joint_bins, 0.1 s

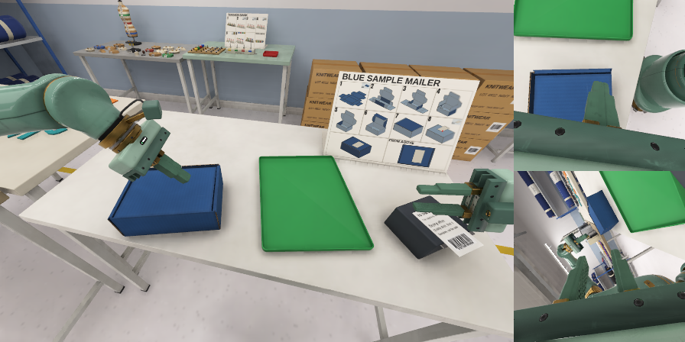R joints 78 80 -82 97 -35 75 -16, 468 -289 977, 12 96 -24, -27 -20 -94, 32. L joints 128 68 -116 118 -78 64 -70, 461 206 984, 11 -57 -82, -99 0 -13, 0. Torso joints 251. Base. Head 7 44. Camera 185 9 1289, 71 9 -69, 13 -99 0

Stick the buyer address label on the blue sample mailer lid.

128 127 128 128 128 128 129 74 128 128 128 127 129 128 127 1 128 123 113 121 128 128
